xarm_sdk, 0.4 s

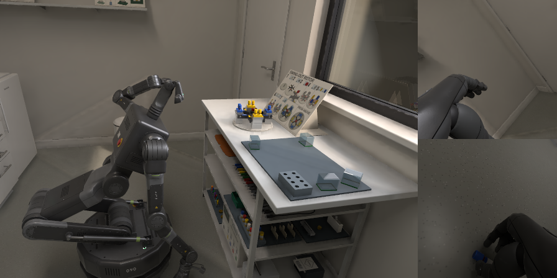R 241 -356 36, 15 3 -99, -84 -53 -14, 14, tips 15 27 124, 15 67 126, 6 44 74, -10 40 66, -21 39 60. L 378 502 901, 33 47 -82, -47 -67 -57, 96, tips 15 12 123, 21 -106 124, 4 -106 125, -13 -107 122, -28 -104 102. Base. Camera -7 -1288 1367, 33 85 -41, 94 -34 4
right.set_servo_cartesian([241.1, -356.4, 35.6, -172.0, -3.3, -58.2])
right.set_gripper_position(121)
right.move_thumb(15.1, 26.8, 124.1)
right.move_index(15.4, 67.3, 125.9)
right.move_middle(6.5, 43.6, 74.2)
right.move_ring(-9.8, 40.1, 66.2)
right.move_little(-21.4, 39.0, 59.6)
left.set_servo_cartesian([377.9, 501.6, 900.6, -145.2, 0.1, -35.1])
left.set_gripper_position(850)
left.move_thumb(15.1, 12.0, 123.1)
left.move_index(21.1, -105.7, 124.2)
left.move_middle(4.0, -106.2, 125.3)
left.move_ring(-12.5, -106.9, 121.5)
left.move_little(-28.1, -104.4, 102.2)
base.move(0.0, 0.0, 0.0)

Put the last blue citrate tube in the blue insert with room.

right.set_servo_cartesian([244.1, -356.4, 15.9, -172.1, -3.3, -58.3])
right.set_gripper_position(122)
right.move_thumb(15.3, 27.2, 124.5)
right.move_index(15.4, 67.1, 125.9)
right.move_middle(6.4, 43.7, 74.8)
right.move_ring(-9.8, 40.4, 66.5)
right.move_little(-20.7, 39.0, 59.3)
left.set_servo_cartesian([378.1, 501.6, 900.4, -145.2, 0.1, -35.1])
base.move(-0.1, 0.1, 0.0)
